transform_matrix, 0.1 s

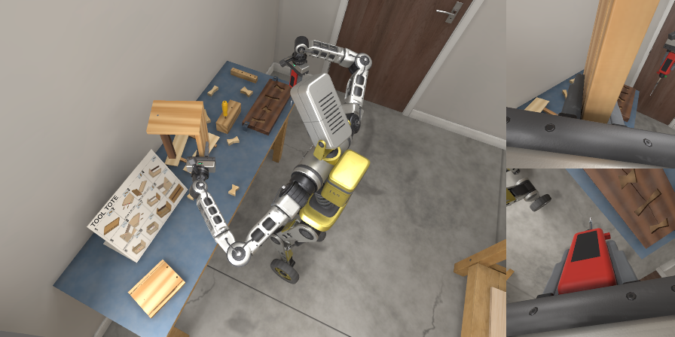R 401 -360 332, 0 0 -100, 95 -32 0, 42. L 480 247 381, 58 -82 0, -82 -58 0, 18. Base. Camera -122 778 1473, 29 -44 -85, -81 -59 3
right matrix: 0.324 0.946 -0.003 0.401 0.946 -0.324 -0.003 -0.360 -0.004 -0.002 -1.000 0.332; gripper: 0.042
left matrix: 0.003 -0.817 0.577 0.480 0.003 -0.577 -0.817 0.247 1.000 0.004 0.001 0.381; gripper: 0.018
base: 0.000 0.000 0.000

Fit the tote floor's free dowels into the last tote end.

right matrix: 0.324 0.946 0.000 0.401 0.946 -0.324 -0.003 -0.360 -0.003 0.001 -1.000 0.333; gripper: 0.032
left matrix: -0.011 -0.818 0.575 0.479 0.000 -0.575 -0.818 0.246 1.000 -0.009 0.007 0.383; gripper: 0.000
base: 0.000 0.000 0.110
